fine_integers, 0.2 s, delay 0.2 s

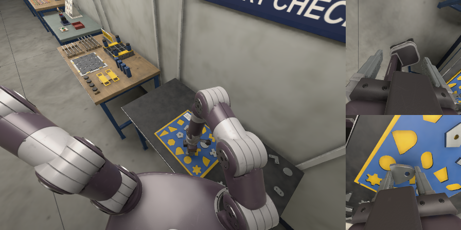R 360 -50 67, 0 -1 -100, 99 17 0, 51. L 169 462 195, 0 0 -100, 84 -54 0, 94. Base. Camera 15 12 877, 59 8 -80, 13 -99 0
36002,-5015,6729,20189,23980,-35,5133,16861,46157,19458,-27547,-15017,15,9400,0,0,0

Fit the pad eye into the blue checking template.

36676,2291,6294,18508,25397,46,4208,16857,46137,19462,-27554,-15021,10,9400,6,-2,1
